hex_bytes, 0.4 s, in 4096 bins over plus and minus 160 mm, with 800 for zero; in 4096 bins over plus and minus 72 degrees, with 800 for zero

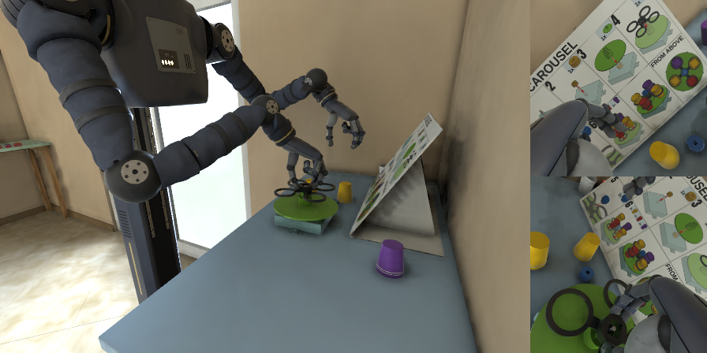R 98 229 637, 0 100 -2, 99 1 17, 32, tips 15 24 124, 23 71 125, 6 71 125, -10 43 56, -22 42 51. L 239 152 791, 0 100 0, -79 0 62, 60, tips 15 -10 124, 24 -84 125, 6 -84 125, -10 -40 66, -21 -39 60. Base. Camera 336, -1 30 95, 100 4 0

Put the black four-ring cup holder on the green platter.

80B801812802800804D2C7F3800800800800800800800800800800800800800800800800800800800800600800800800800800800800800800800800800800800800800800800
